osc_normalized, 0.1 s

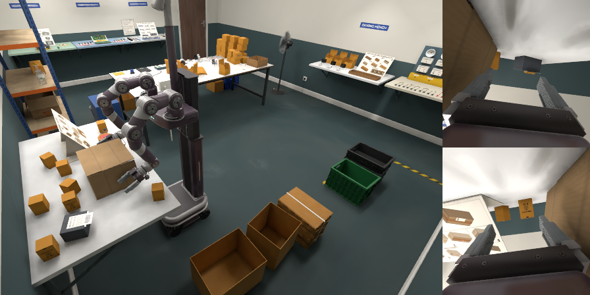R 462 -260 855, 93 -6 -37, 6 100 -1, 94. L 455 224 853, 93 4 -38, -4 100 1, 94. Base. Camera 597 1332 1854, -51 -63 -59, -79 61 3

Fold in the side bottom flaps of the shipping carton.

[0.004, 0.039, -0.009, 0.005, -0.038, 0.015, -1.00, 0.007, -0.048, -0.007, 0.001, -0.039, -0.011, -1.00, 0.000, 0.000, 0.000]
